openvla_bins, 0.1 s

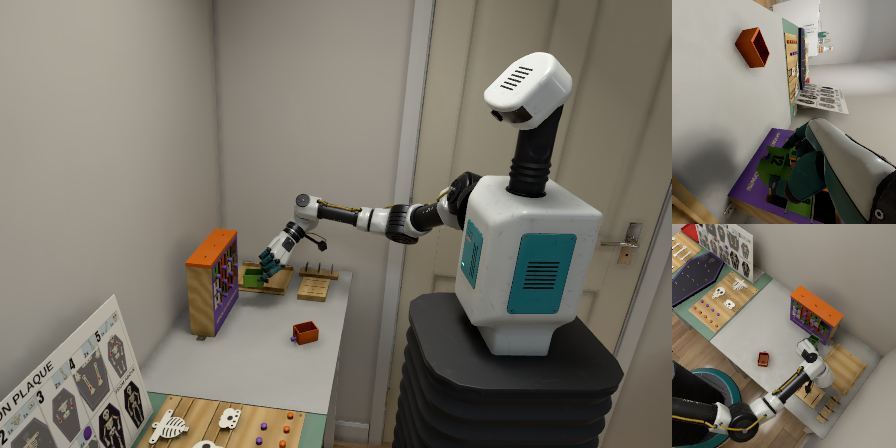R -222 149 1465, -75 62 24, 3 39 -92, 24, tips 15 20 124, 15 73 125, 6 45 63, -10 42 56, -22 42 51. Base. Camera 831, 5 -92 -39

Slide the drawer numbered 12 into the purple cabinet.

124 128 129 128 128 128 23 128 128 128 128 128 128 128 128 128 128 128 128 128 128 128 128 128 128
